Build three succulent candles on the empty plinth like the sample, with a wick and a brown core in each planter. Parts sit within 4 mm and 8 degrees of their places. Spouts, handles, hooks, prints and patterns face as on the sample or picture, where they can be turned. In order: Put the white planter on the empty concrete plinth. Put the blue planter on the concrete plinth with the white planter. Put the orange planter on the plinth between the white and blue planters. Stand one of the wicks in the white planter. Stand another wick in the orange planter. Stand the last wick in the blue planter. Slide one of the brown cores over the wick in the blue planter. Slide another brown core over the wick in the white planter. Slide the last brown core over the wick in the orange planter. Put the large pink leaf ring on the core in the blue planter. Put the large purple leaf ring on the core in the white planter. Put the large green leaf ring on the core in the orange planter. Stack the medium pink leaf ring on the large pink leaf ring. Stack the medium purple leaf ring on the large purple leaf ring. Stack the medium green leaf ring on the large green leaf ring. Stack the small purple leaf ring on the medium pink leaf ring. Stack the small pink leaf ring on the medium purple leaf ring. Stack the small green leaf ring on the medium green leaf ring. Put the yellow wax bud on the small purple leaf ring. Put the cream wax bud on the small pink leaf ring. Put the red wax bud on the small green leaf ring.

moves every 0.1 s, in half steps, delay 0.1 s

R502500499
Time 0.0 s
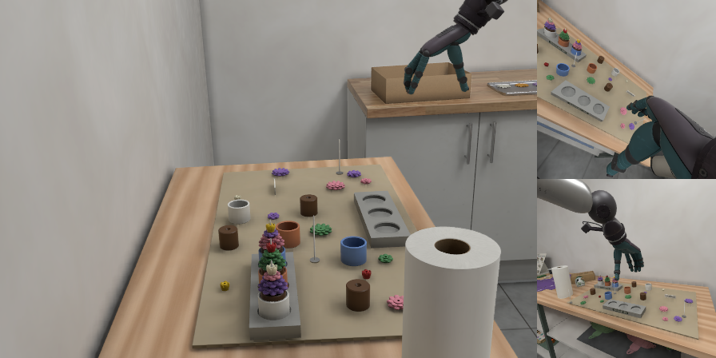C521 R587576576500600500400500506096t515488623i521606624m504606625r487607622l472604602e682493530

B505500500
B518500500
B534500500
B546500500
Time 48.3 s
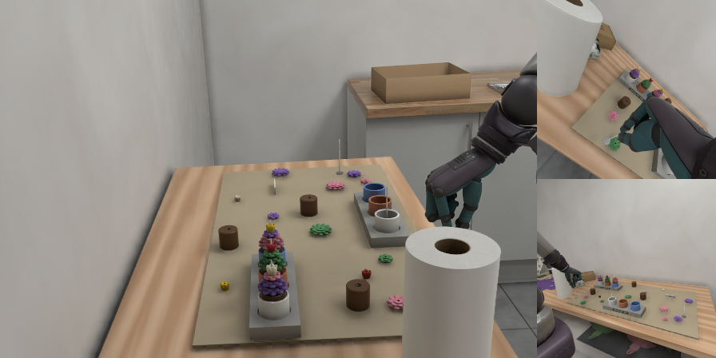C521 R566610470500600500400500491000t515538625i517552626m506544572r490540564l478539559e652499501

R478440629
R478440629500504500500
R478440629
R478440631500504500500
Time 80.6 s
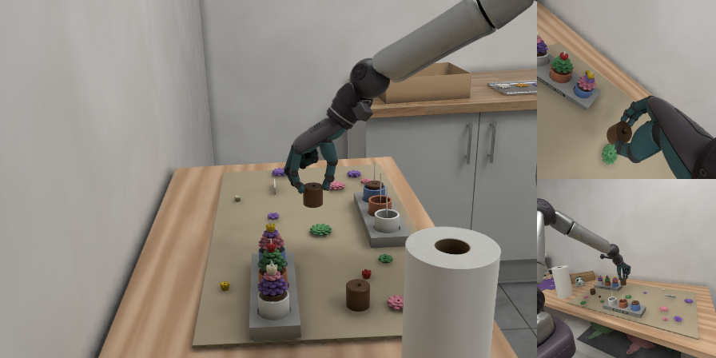C521 R517610528499600500400499499033t515522624i524570625m506570625r490543556l478542550e612512499

R635452506e629432537
R633458507e631440546
R618472507e616454551
R593488505e588468546
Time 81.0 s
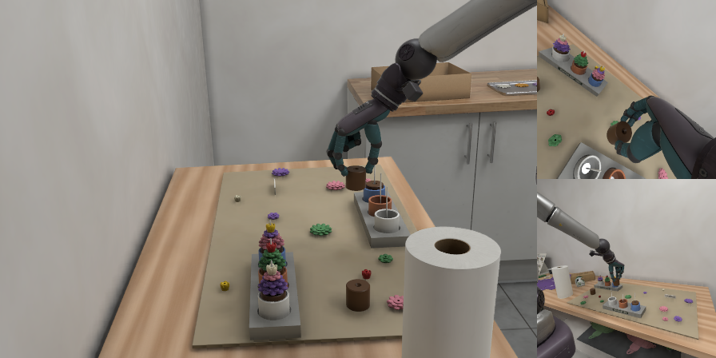C521 R539603529499600500400499499033t515522624i524570625m506570625r490543556l478542550e633500505

R562500506e555482534
R537502504
Rt500509498i499495499m500496499
hold
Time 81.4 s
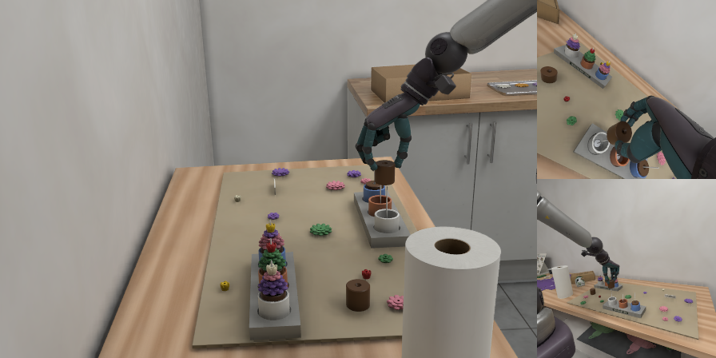C521 R551601529500600500400500499033t515522624i524570625m506570625r490543556l478542550e645496512

hold
hold
R502510501
R502520501
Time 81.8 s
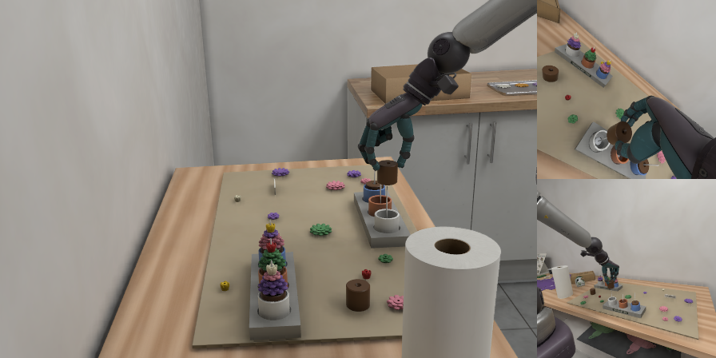C521 R552601529500600500400500499033t515522624i524570625m506570625r490543556l478542550e646496512

R502530501
R502536501
R502554501
R503570503e441510512
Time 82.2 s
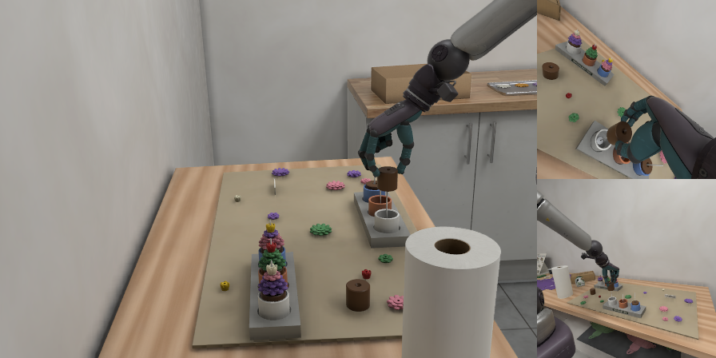C521 R552606529500600500400500499033t515522624i524570625m506570625r490543556l478542550e643496512

R503572503
R505562505
R505546503
R504538501
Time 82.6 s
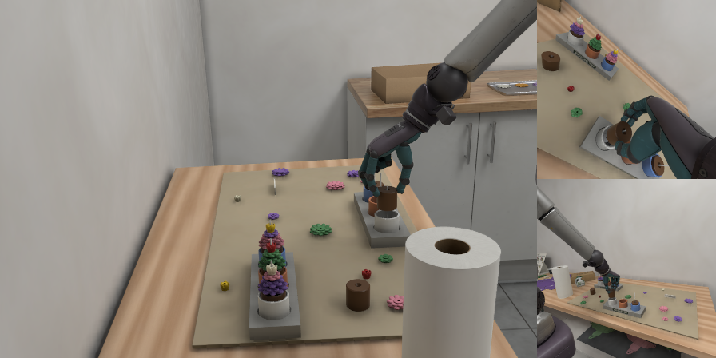C521 R552617529500600500400500499033t515522624i524570625m506570625r490543556l478542550e634498514

R502540501
R502542501t500507499i500496499m500497499
R501532502t500502500i500499500m500499500
Rt500499500i500501500m500501500
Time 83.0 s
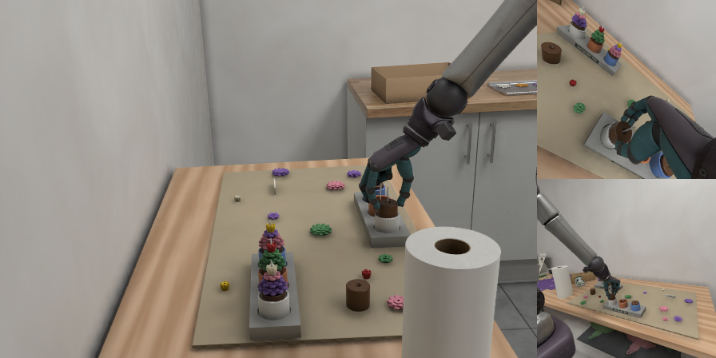C521 R552624529500600500400500499034t515521624i524570625m506570625r490543556l478542550e627501509

Rt500497500i500503500m500503500
Rt500495500i500505500m500505500
Rt500495500i500506500m500506500r500498504l500498504
Rt501497500l500499503
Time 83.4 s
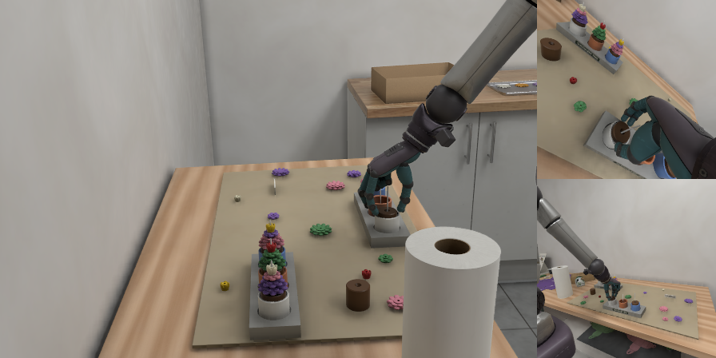C521 R552626529500600500400500499040t514518624i524573625m506573625r490543556l478542550e624503507

Rr500498507l501498506
Rr500500504l500499503
Rr500500504
Rl500500502
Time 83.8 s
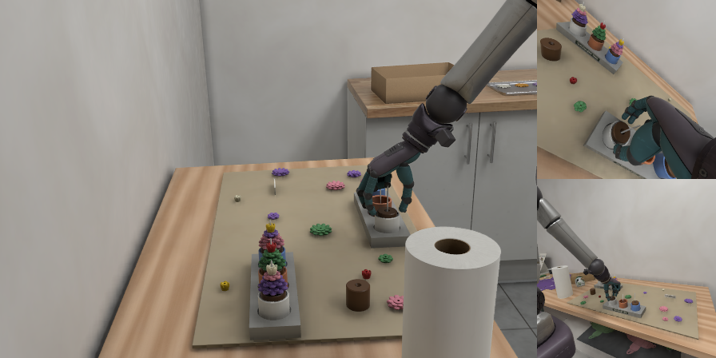C521 R552626529500600500400500499047t515515624i524578625m506578625r490541562l479540556e624503507

Rr500500502
Rr500500502
Rl500500502
Rr500499501
R502484501t500499500i500501500m500502500
R502456501l501500501
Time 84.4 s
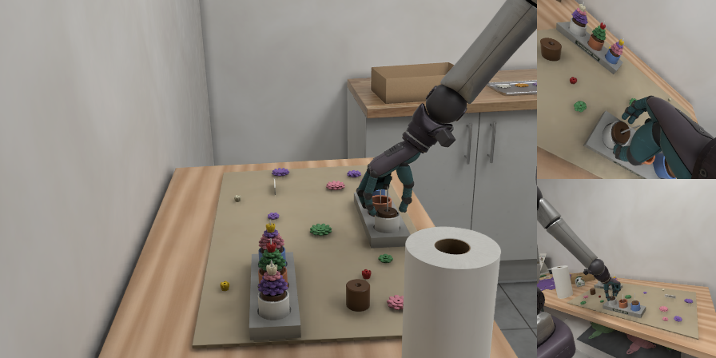C521 R552626529500600500400500499047t515515624i524578625m506578625r490541566l478539559e624503507

R502428501i500501500e570460557
R501412502e582464540
R500408500e580476513
R494422487
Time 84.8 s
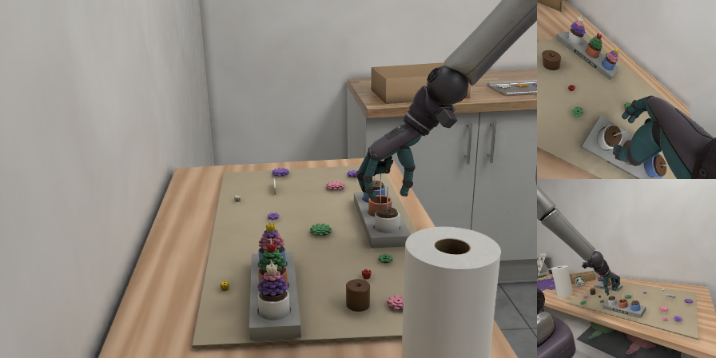C521 R552615529500600500400500499049t515514624i524579625m506579625r490540566l479539560e633498514

R488444464
R477474434
R465504406
R458528387
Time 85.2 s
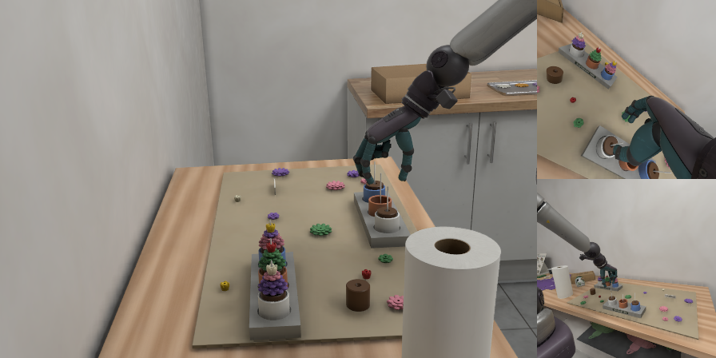C521 R549607522500600500400500499049t515514624i524579625m506579625r490540566l479539560e642497510

R455540377e463548398
R454544374e466556393
R454546374e471566390
R454546374e476574392
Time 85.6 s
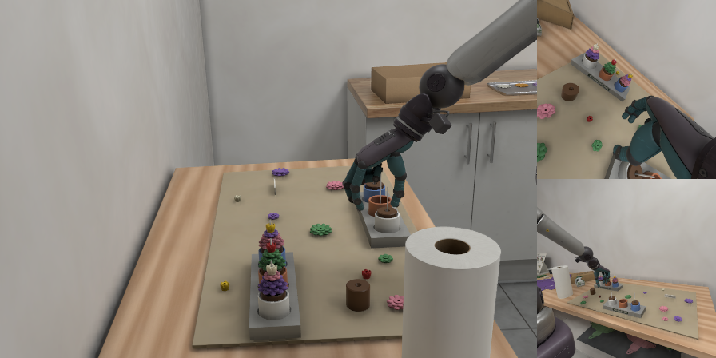C521 R541613502500600500400500499049t515514624i524579625m506579625r490540566l479539560e637504494

R454546374e483582393
R455544376e488588397
R455544377e490592403
R462542394e493584421
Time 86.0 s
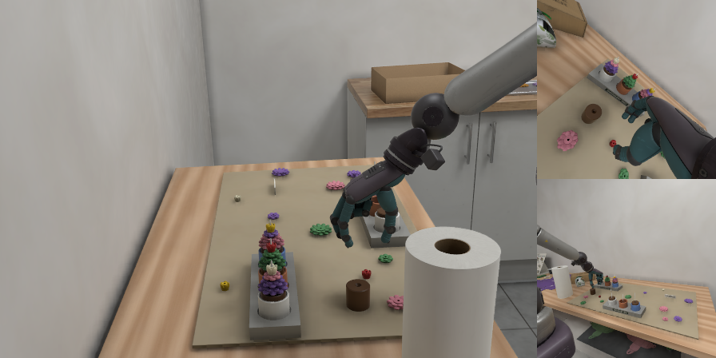C521 R534620482500600500400500499049t515514624i524579625m506579625r490540566l479539560e633517477

R473538418e492568442
R484528449e492546465
R492516471e495528481
R496508487e497514490
